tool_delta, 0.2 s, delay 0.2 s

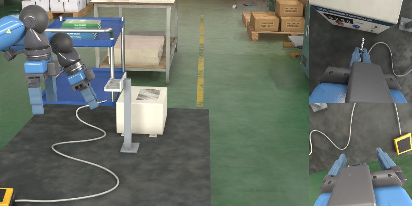R -291 433 1307, 7 100 -1, -15 0 -99, 94. L -199 540 1626, 45 89 -4, -9 0 -100, 12. Camera 614, 0 31 95, 100 0 0

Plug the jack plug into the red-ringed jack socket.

R500500500 L503437535500474500488
